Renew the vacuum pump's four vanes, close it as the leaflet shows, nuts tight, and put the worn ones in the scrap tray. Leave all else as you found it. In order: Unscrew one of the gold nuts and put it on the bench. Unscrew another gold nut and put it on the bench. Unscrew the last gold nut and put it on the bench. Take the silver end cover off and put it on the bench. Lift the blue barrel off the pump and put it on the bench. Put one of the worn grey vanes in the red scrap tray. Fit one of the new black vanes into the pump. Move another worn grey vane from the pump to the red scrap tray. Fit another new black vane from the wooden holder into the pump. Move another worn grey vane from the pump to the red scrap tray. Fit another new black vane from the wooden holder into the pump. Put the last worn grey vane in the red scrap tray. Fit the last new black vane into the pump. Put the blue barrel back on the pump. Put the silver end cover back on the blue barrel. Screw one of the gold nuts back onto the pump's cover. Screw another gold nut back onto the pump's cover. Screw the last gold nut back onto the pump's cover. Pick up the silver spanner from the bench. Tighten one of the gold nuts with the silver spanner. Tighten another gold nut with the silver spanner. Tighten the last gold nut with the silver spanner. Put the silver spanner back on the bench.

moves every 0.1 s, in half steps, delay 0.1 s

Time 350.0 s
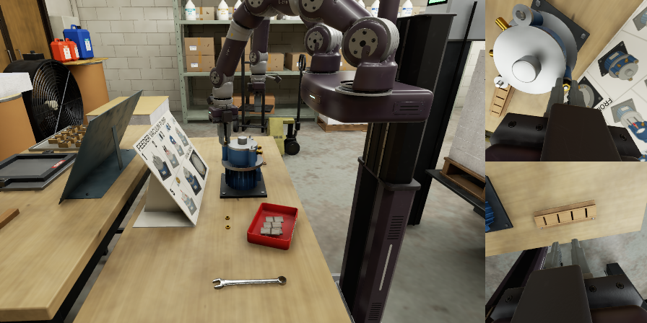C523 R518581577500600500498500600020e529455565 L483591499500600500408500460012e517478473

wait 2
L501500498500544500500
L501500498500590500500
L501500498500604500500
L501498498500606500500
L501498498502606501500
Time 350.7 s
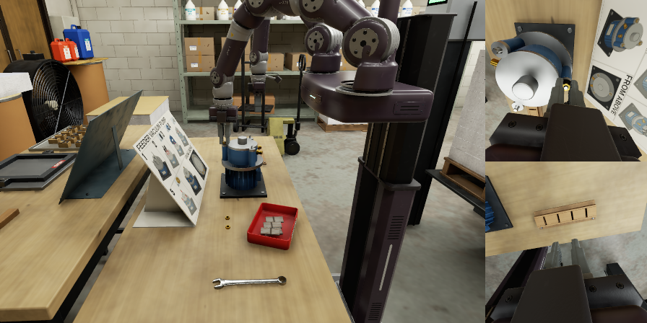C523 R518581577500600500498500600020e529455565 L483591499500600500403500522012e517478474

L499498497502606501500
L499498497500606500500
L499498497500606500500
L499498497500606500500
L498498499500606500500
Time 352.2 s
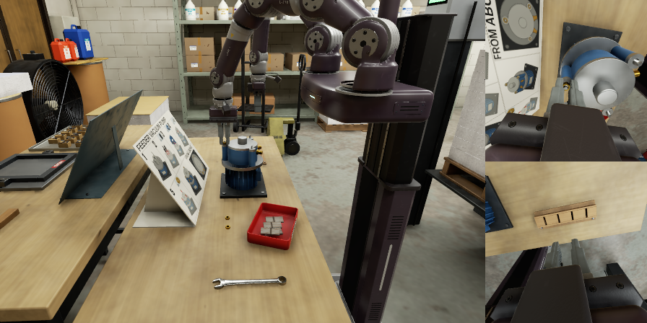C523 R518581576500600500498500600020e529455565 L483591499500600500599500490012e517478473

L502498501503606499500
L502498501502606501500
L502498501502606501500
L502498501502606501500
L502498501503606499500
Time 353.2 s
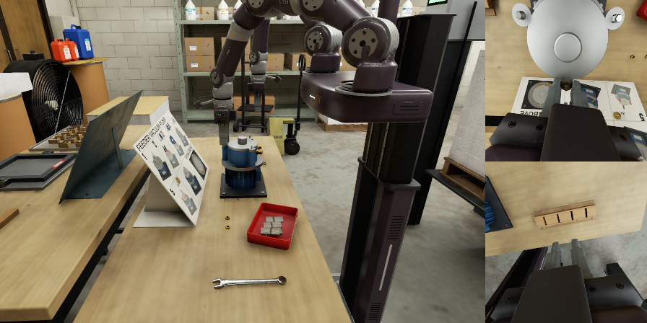C523 R518581577500600500498500600020e529455565 L483591499500600500488500401020e517478473

L501498498500456500500
L504498497500416500500
L504498497500398500500
L503498499500394500500
L501498498500394500500
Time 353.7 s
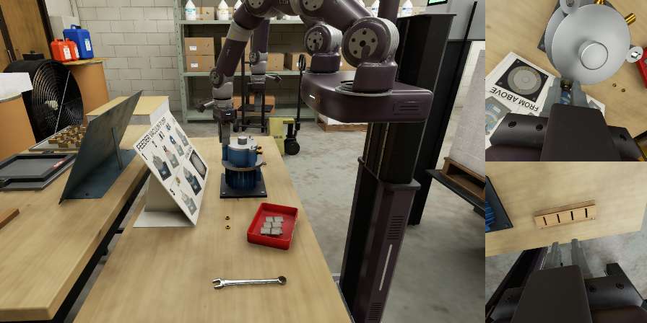C523 R518581577500600500498500600020e529455565 L483591499500600500558500418020e517478473

L502498496499394502500
L504498497499394502500
L503498499500396500500
L501498498500396500500
L501498498500396500500
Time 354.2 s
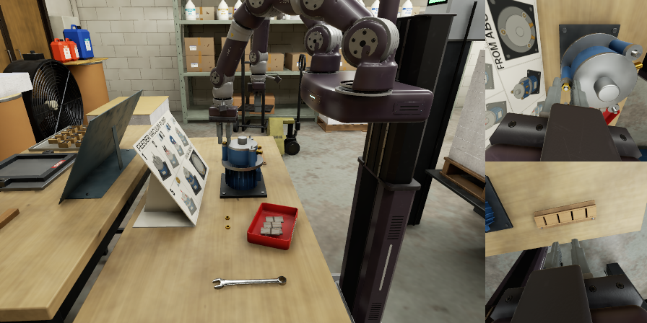C523 R518581577500600500498500600020e529455565 L483591499500600500600500495020e517478473

L503498499500396500500
L503498499500394500500
L504498497500394500500
L502498496500396500500
L501498498500396500500
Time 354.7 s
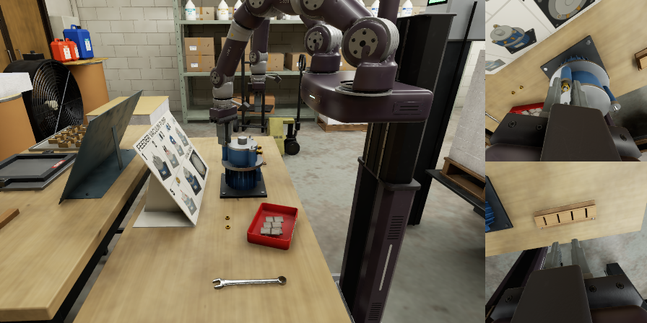C523 R518581577500600500498500600020e529455565 L483591499500600500557500582020e517478473

L503500499500396500500
L504498497500394500500
L502498496500394500500
L501498498500396500500
L503498499500396500500
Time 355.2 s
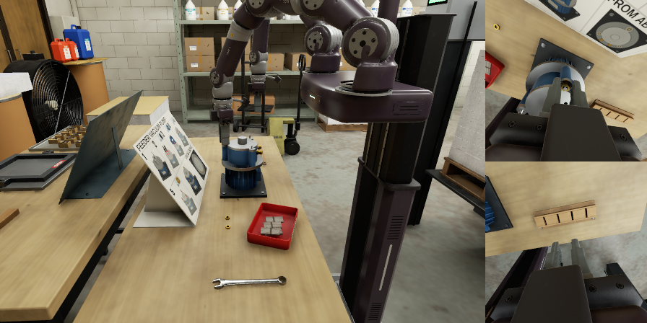C523 R518581577500600500498500600020e529455565 L483591499500600500461500592020e517478473

L503498499499396502500
L503498499499394502500
L501498498500394500500
Re501500498 L502498496500396500500e494496504
L502498496499396502500
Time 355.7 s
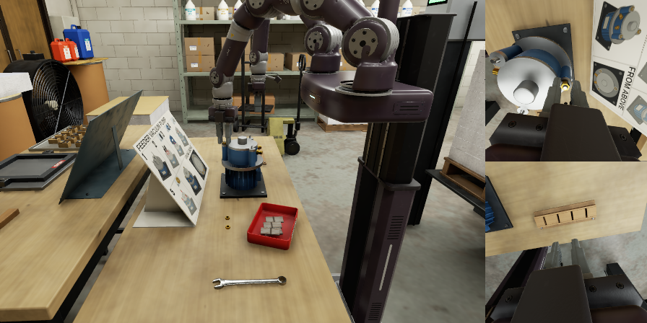C523 R518581577500600500498500600020e529455565 L483591499500600500401500516020e517478473

L503498499499402502500
L503498499500440500500
L503498499500480500500
hold
L501498498500500500480
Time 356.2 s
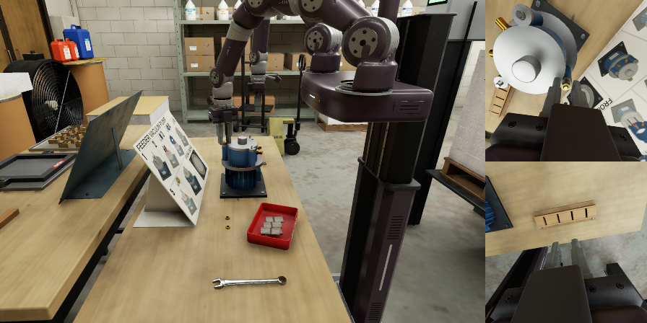C523 R518581577500600500498500600020e530455565 L483591499500600500408500460020e516478474

hold
hold
L502500496
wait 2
L502500496502544501500
L502500496502590501500
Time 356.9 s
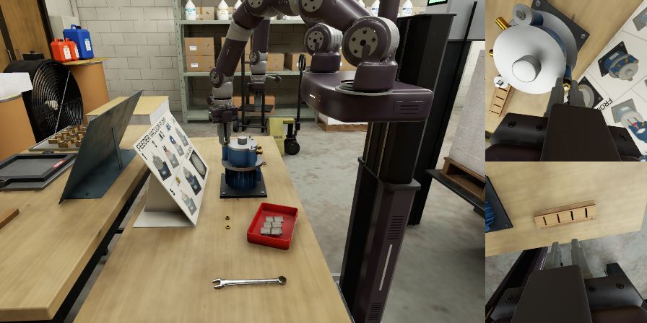C523 R518581577500600500498500600020e530455565 L483591499500600500408500460012e516478474

L502500496500604500500
L502500496500606500500
L499500497500606500500
L499500497500606500500
L499500497500606500500
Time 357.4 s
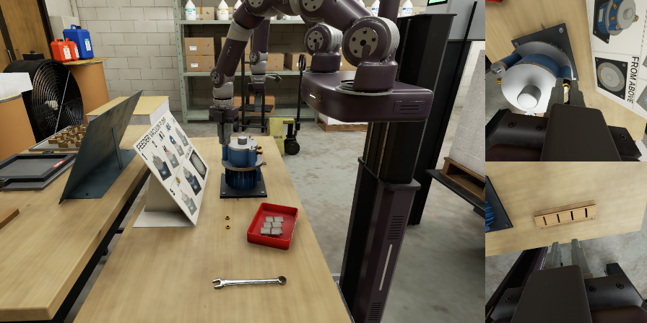C523 R518581577500600500498500600020e530455565 L483591499500600500413500550012e517478474

L499500497502606501500
L499500497502606501500
L498500499500604500500
L498500499500606500500
L498500499502606501500
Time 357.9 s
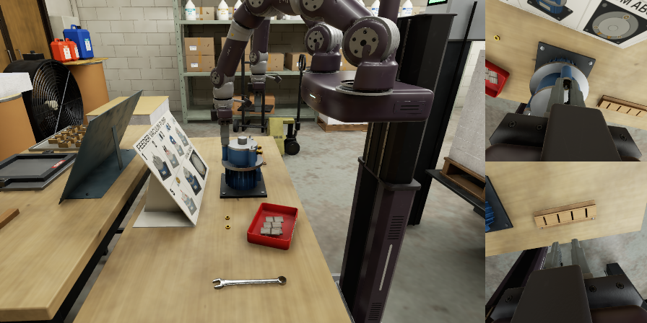C523 R518581577500600500497500600020e530455565 L483591499500600500505500600012e517478474

L498500499502606501500
L497500501502606501500
L497500501502606501500
L499500502502604501500
L499500502502604501500
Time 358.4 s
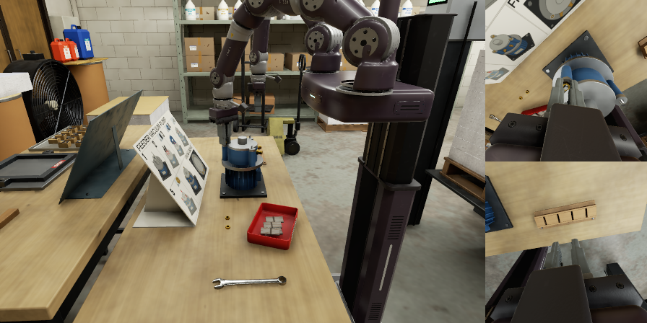C523 R518581576500600500498500600020e530455565 L483591499500600500582500558012e517478473

L499500502502606501500
L499500502502606501500
L501500503502606501500
L501500503502606501500
L501500503503606499500
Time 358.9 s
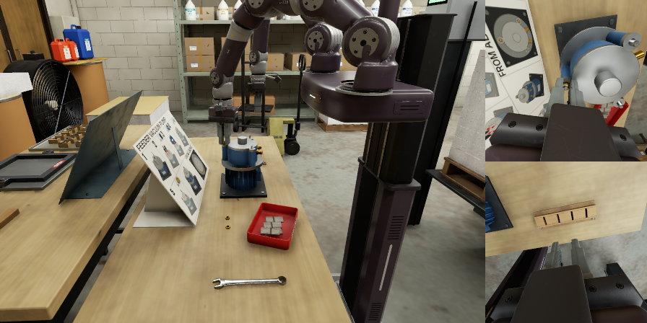C523 R518581577500600500498500600020e530455565 L483591498500600500593500463012e517478473

L502500501503606499500
L502500501502606501500
L504500502502604501500
L504500502502598501500
L504500500502562501500
